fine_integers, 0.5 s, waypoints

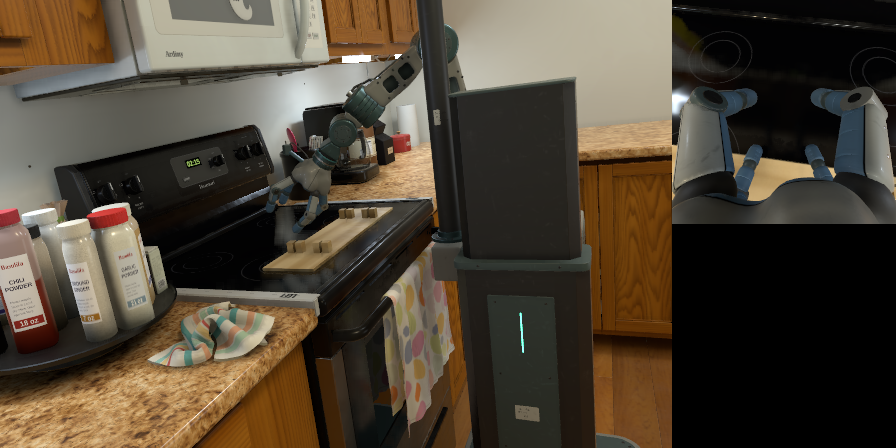R -47 585 1000, -9 66 -75, 77 -43 -47, 99, tips 0 -59 157, 59 0 157, 0 59 158, -60 0 158. Base. Camera -1229 -151 1297, 86 44 -24, 42 -90 -14
-4714,58495,99991,-21800,-10812,-2907,9941,0,-5915,15707,5935,0,15735,0,5926,15763,-6022,0,15755,0,0,0

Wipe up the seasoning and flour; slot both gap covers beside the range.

-5625,56100,107374,-21691,-10903,-2958,9969,0,-5937,15708,5994,0,15735,0,5964,15764,-5979,0,15755,-1,0,-1
